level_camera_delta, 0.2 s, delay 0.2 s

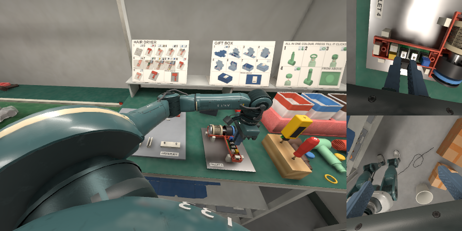R 394 147 -139, 0 100 0, 68 0 -73, 110. L 282 413 331, 1 100 0, 7 0 100, 13. Base. Head 47 39. Camera 521, 0 63 78, 100 0 0

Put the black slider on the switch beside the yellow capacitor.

R500500500 L499512500500500500487 B500500500
